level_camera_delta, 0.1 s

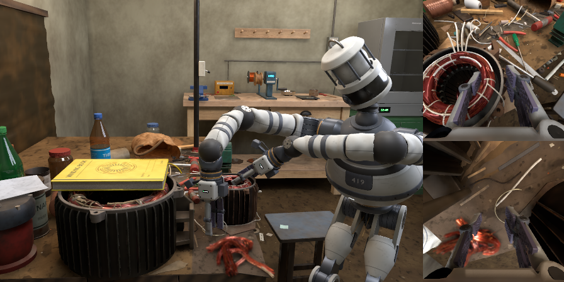R 10 495 942, 4 100 -6, 40 4 92, 46. L 105 416 1136, -66 62 42, 52 -1 85, 48. Camera 532, 0 24 97, 100 -1 0

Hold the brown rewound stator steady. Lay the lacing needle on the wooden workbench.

R512477501504488503481 L499500500499501501492
